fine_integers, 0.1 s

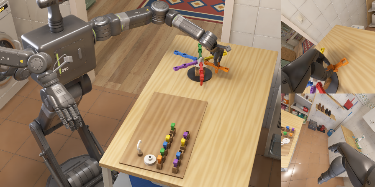R 432 -256 378, 0 0 -100, 100 0 0, 96, tips 15 -12 123, 21 106 124, 4 106 125, -13 107 122, -28 104 102. L 377 697 122, -1 4 -100, 21 -98 -4, 8, tips 15 -30 124, 16 -62 126, 7 -45 62, -10 -43 56, -22 -42 51. Base. Camera 1416 -774 1352, -58 51 -63, 68 73 -3
43219,-25580,37765,-22217,-22196,53,9600,1495,-1203,12307,2112,10564,12424,395,10633,12532,-1255,10668,12163,-2815,10436,10223,37722,69686,12222,-30862,-3301,164,809,1543,-3040,12447,1562,-6214,12552,678,-4485,6241,-1020,-4321,5576,-2182,-4164,5106,0,0,0

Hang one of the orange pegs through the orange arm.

43206,-25555,37780,-22219,-22197,46,9600,1492,-1200,12307,2112,10562,12425,393,10631,12533,-1256,10666,12164,-2816,10434,10224,38119,68820,14277,-30886,-3167,167,1575,1543,-2340,12447,1562,-6914,12552,678,-4385,6641,-1020,-4121,5976,-2082,-3964,5306,-7,15,-2
